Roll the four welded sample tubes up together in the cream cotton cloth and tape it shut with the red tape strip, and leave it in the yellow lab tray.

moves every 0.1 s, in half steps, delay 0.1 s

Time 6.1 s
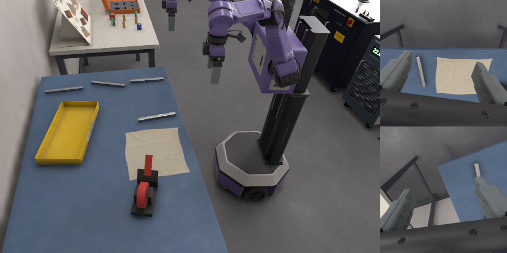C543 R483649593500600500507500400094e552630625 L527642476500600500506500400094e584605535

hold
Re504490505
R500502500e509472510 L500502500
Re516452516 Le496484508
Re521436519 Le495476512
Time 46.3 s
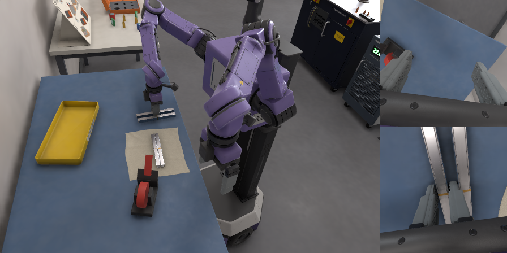C543 R470709496500600500531500405021e463624574 L521642361500600500546500411094e551587439

R503462495
R505466488
R507476481
R507486477500500500540
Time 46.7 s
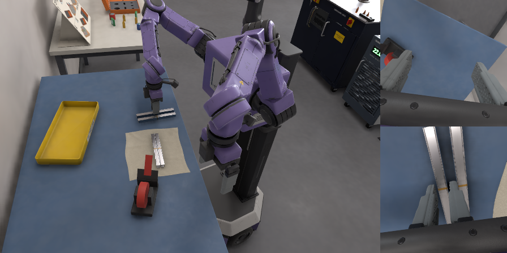C543 R470704495500600500531500405021e464622574 L521642361500600500546500411094e551587439

R505496484500500500540
R503504491500500500540e494504489
R501516497500498500512e492512494
R500528500e490516495
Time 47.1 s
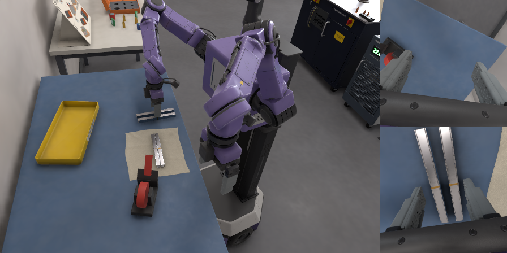C543 R471702492500600500531500405061e464620571 L521642361500600500546500411094e551587439

R500534500e489516493
R500536500500500500500e491516490
R502528499
R500518500500500500460
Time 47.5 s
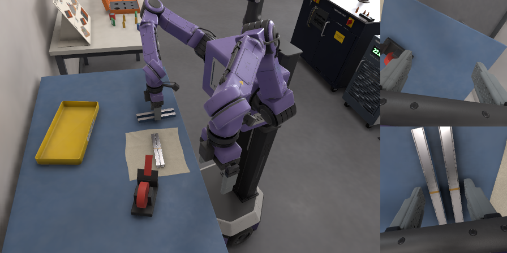C543 R471707492500600500531500405062e462623570 L521642361500600500546500411094e551587439

R500508500500500500460
R500502500500500500460
R500500500500500500470
hold
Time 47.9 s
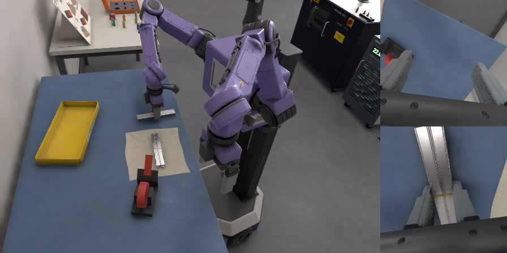C543 R471709492500600500531500405030e462623570 L521642361500600500546500411094e552587439

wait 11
R500478500
R500458494500496500500
R502442468500478500500
R507440437500456500500e496480449
R512452404500434500500e485492414
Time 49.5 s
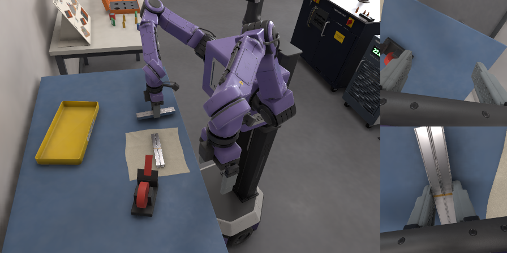C543 R471705491500600500534500406030e463621570 L521642361500600500546500411094e552587439

R514466384500418500500e481506395
R515478374498410501500e482516384
R516484371498406501500e486524383
R518486371497404499500e492532381
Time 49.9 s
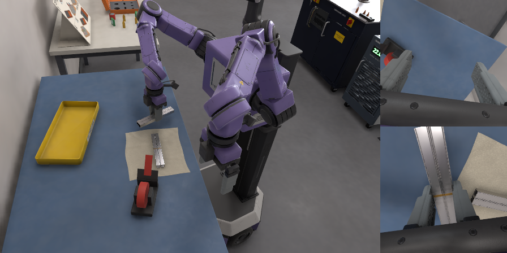C543 R473698476500600501567501426030e461621555 L521642361500600500546500411094e551587439

R516486371497404499500e498538381
R515486369498404501500e506542381
R515488374498404501500e512544387
R514490391498404501500e515544403
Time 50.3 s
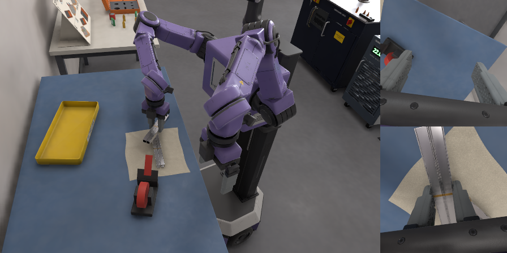C543 R475696456500600501595500468030e460626536 L521642361500600500546500411094e551587439

R511492415498408501500e512542427
R506494448498432501500
hold
hold
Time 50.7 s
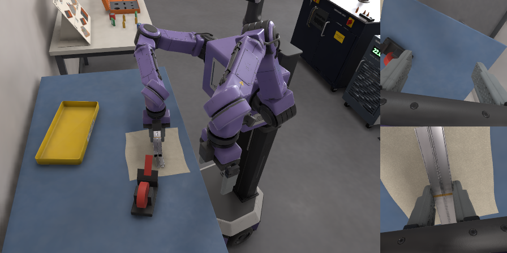C543 R477695441500600501599500515030e462632523 L521642360500600500546500411094e551587439

hold
hold
hold
R500498500
hold
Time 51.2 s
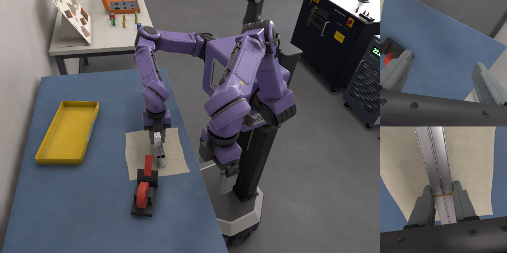C543 R477695440500600500597500522030e462633522 L521642361500600500546500411094e551587439

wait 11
R501518502
R499538504
R499550504
R499550504e492530501
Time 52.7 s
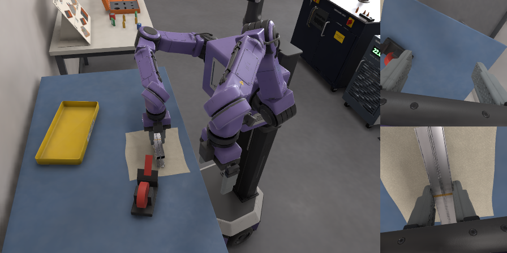C543 R477697440500600500597500522030e462634522 L521642361500600500546500411094e551587439

R499538503
R501526502
R500514500
R500508500500500500515
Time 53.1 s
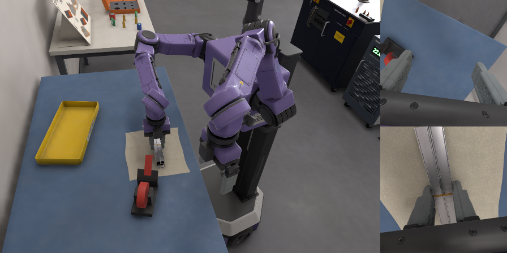C543 R477704440500600500597500522030e461638522 L521642361500600500546500411094e551587439

hold
hold
hold
hold
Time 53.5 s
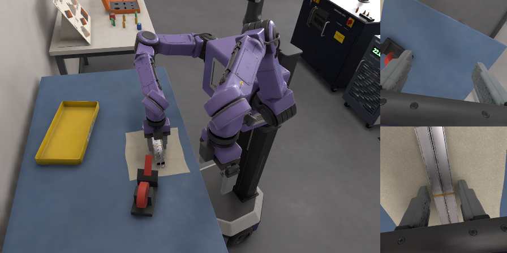C543 R477705440500600500597500522045e461638522 L521642361500600500546500411094e551587439

hold
R503478501 L478510517500504500500
R499458503500504500500 L454520533500508500500
R478448511500524500500 L418536560500510500500
R455454525500546500497e497466530 L394548577500512500490e480512529
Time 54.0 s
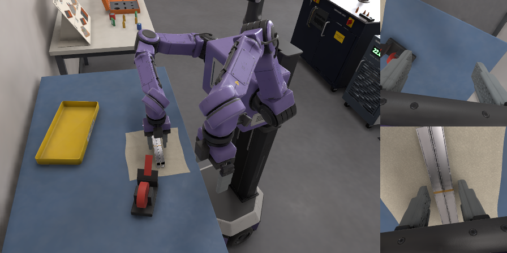C543 R477702440500600500598500521045e461637522 L518644363500600500544500410094e551587440

R434468536500570500500e492468542 L377556589500512500500e493504517
R423480541500586500495e492472547 L369560596500512500486e502500499
R417488543500596500500e494472546 L367560597500514500500e501500485
R415494544500600500494e495474544 L367558597501514502486e493504473
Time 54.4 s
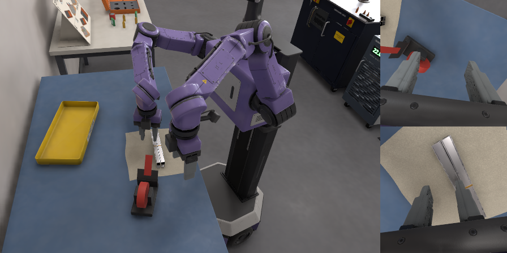C543 R467697445500600500599500486037e461632527 L499652376501600500539499408070e548589443

R415496544500602500500e496476541 L367558597501514502500e483510466
R414498546500602500495e498478539 L366558599501512502486e468520464
R414500546500602500500e499480536 L364560600501512502500e455530464
R416500546500602500500e501480531 L365562597501512502487e442544468
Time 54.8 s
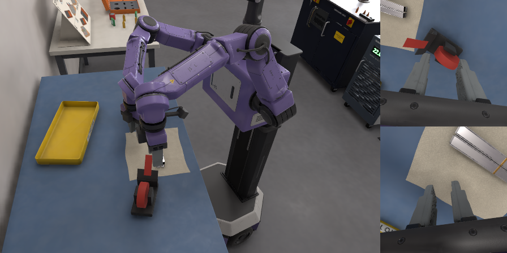C543 R454696452500600500577500436026e460628534 L479662391501600500532499405042e546590439

R428498538500602500500e505478522 L373576590501512502500e433552469
R445498530500596500500e507478515 L386594582501512502497e430562476
R466498517500572500500 L413620563501512504500e435562472
L441640544501510504500e443560478
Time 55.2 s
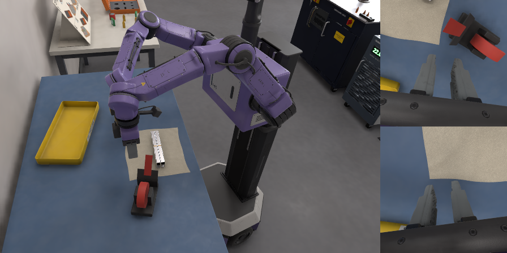C543 R443696458500600500534500406026e460625538 L459674405501600500526499403026e536598434

L467632523
L485610511501504502500
L494570502
hold
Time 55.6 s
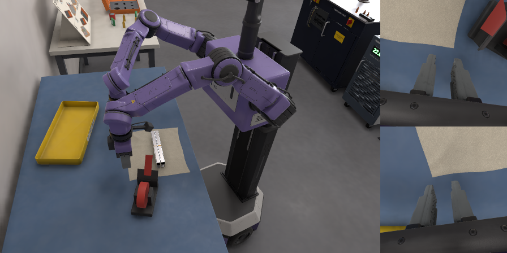C543 R442696458500600500522500402026e461623538 L453693409500600500523500403026e528606432

hold
hold
L502502499
R500500500
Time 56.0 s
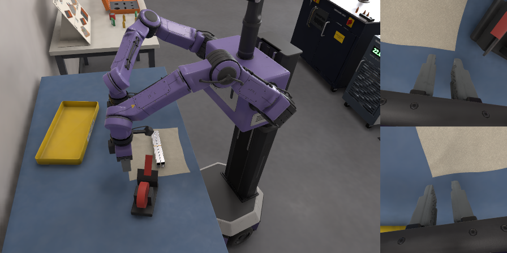C543 R442696458500600500522500402026e461623538 L453696409500600500522500402026e527608431

R500504500 L500504500
R500526500 L500526500
R500552500 L500552500
R500570500 L499570498
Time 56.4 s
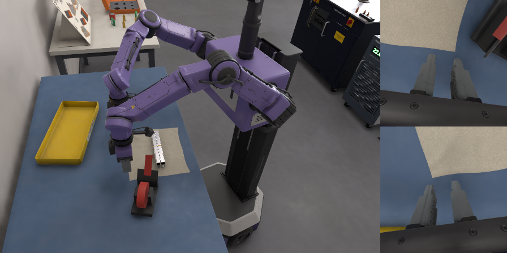C543 R442698458500600500522500402026e460624538 L453698409500600500522500403026e527608431

R500572500e488534495 L499572498
R500556500 L499556498e486524483
R503538501 L500538500e494516481
hold
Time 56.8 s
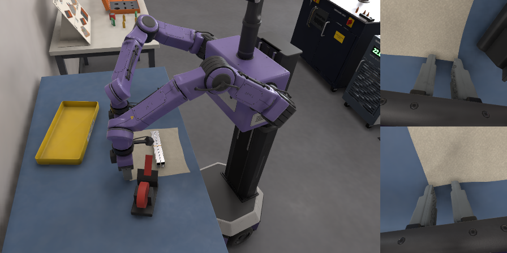C543 R442708458500600500522500402026e459628537 L453708408500600500522500402026e524612430

hold
R500502500
hold
hold
hold
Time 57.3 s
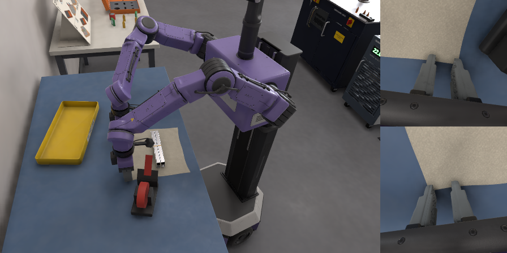C543 R442709458500600500522500402026e459629537 L453709408500600500522500402026e524613428

R501502496 L499502504
R502502493500500500494 L498504507500500500494
R501504491 L499504509
R501502491500500500490 L497504509500500500490
R501502489500500500493 L497504511
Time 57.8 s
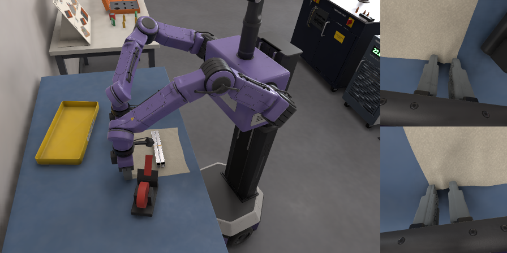C543 R442710457500600500522500402016e459630536 L453709409500600500522500402012e524613428

R501502489500500500492 L497504509500500500496
R501502489 L497504511
R501502491 L499504509500500500497
L498504507
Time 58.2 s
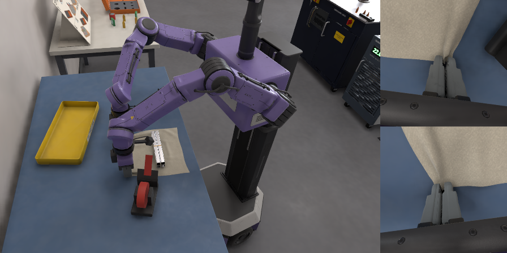C543 R443710456500600500522500402006e459630535 L453709411500600500522500402002e523613429

L499504504500500500506
L499504503
R499502498500500500495 L499504503500500500495
hold
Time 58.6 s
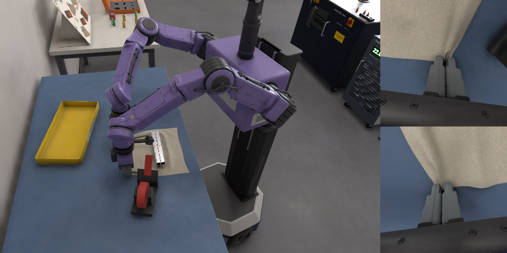C543 R443710455500600500522500402004e459630534 L453709411500600500522500402006e523613430

hold
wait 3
R521486506 L522486503489500497500e513476515
R540466513501500502500 L542466506475500495500e531450532
R550444513499500509500 L553440508461502502500e549428549
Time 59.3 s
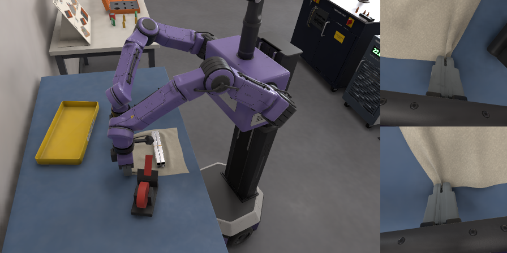C543 R443709455500600500522500403002e459630534 L453709411500600499522499402002e524613430

R551426515495500518500 L554422510454502508500e561420560
R555424514493500525500 L554418512457504518500e577416557
R557428513493500532500 L558426511464506524500e589416549
R566442515492500534500 L567440512474508529500e601418533
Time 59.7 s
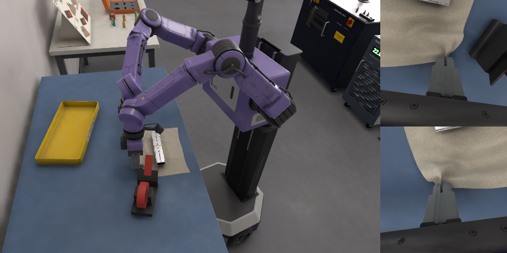C543 R451700458493600498522500402002e462621539 L461699413497597478522479405002e532601438

R574454514493500538500 L576452516483510533500e611424519
R581470516491500538500 L579468519498512539500e616434507
R579482517492500540500 L579484519509512541500e613446500
R567498514493500536500 L568500516518510543500e594460487
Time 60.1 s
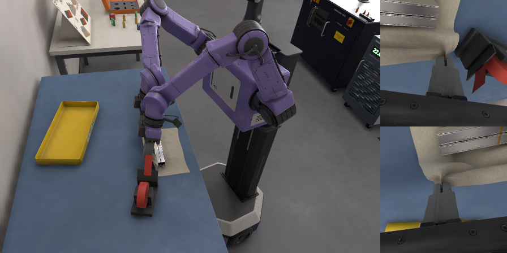C543 R461692460473596494522500402002e469609541 L472691415480592467522471407002e548589442

R554508512494500533500 L556512512523506539500e577472465
R541516510494500527500 L542518508524504535500e558482446
R530518507497500522500 L530520507519504527500e538492448
R521518506497500516500 L521518508517502520500e522496464
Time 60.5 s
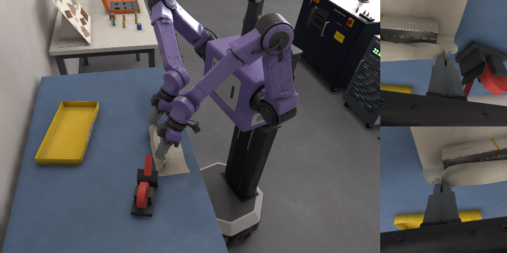C543 R471692462456589490522500402002e477601538 L481692417458588477523485404002e562583439

R516516503497500511500 L528528516517504507500e517504436
R512516505497500509500 L534536523516506499500e530528350
R511516503497500511500 L523526512511504507500e544560289
R513522500497500511500 L505516494506500519500e552594265
